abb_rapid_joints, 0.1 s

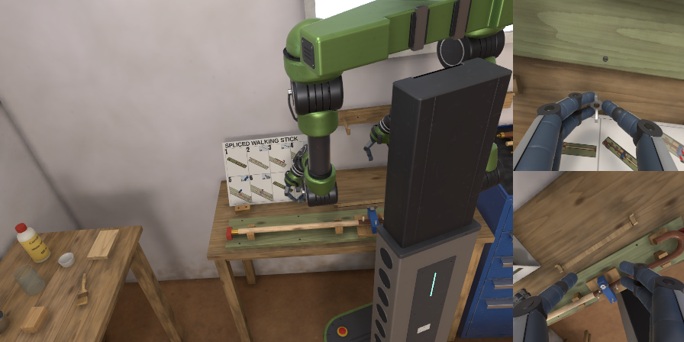R joints -5 -24 130 25 -75 140, 353 -152 236, 0 0 -100, -71 -71 0, 60, tips 0 -39 145, 12 38 147, -12 38 147. L joints -17 2 78 -40 -82 -84, 468 178 64, 0 0 -100, 29 96 0, 9, tips 0 13 145, 12 -13 146, -12 -12 147. Torso joints 816. Base. Camera -717 556 1171, 79 -15 -60, -29 -95 -15
T_ROB_R: MoveAbsJ [-4.9,-23.7,130.3,25.3,-75.4,140.5], vmax, fine, tool0;
T_ROB_R: g_MoveTo 59.5;
T_ROB_R: Set_thumb [0.0,-38.8,145.4];
T_ROB_R: Set_index [11.5,37.7,146.7];
T_ROB_R: Set_middle [-11.5,37.9,146.6];
T_ROB_L: MoveAbsJ [-16.6,2.0,78.2,-40.2,-82.1,-83.8], vmax, fine, tool0;
T_ROB_L: g_MoveTo 8.5;
T_ROB_L: Set_thumb [0.0,13.2,145.3];
T_ROB_L: Set_index [11.5,-12.5,146.2];
T_ROB_L: Set_middle [-11.5,-12.3,146.8];
Set_torso [815.8];
Set_base [0.0,0.0,0.0];

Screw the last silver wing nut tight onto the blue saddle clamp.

T_ROB_R: g_MoveTo 59.4;
T_ROB_R: Set_index [11.5,38.0,146.7];
T_ROB_L: MoveAbsJ [-23.6,-4.4,89.2,-39.2,-86.8,-84.9], vmax, fine, tool0;
T_ROB_L: g_MoveTo 0.0;
T_ROB_L: Set_thumb [0.0,7.9,143.4];
T_ROB_L: Set_index [11.5,-8.7,144.5];
T_ROB_L: Set_middle [-11.5,-6.5,144.9];
Set_base [-0.1,0.0,0.0];
